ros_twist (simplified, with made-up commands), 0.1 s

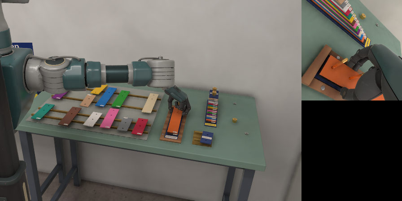R 413 -605 23, -3 1 -100, -19 -98 0, 42, tips 15 17 125, 24 74 125, 6 75 125, -9 41 62, -21 39 56. Base. Camera -862 -474 768, 88 0 -48, 2 -100 4

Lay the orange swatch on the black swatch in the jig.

twist: {linear: {x: 0.004, y: -0.001, z: -0.026}, angular: {x: -0.07, y: -0.02, z: 0.00}}
gripper: {position: 0.027}
thumb: {thumb_x: -0.002, thumb_y: -0.018, thumb_z: 0.009}
index: {index_x: 0.004, index_y: 0.011, index_z: 0.005}
middle: {middle_x: 0.000, middle_y: 0.000, middle_z: 0.000}
ring: {ring_x: 0.000, ring_y: 0.000, ring_z: 0.000}
little: {little_x: 0.000, little_y: 0.000, little_z: 0.000}
cmd_vel: {linear: {x: 0.000, y: 0.000}, angular: {z: 0.00}}
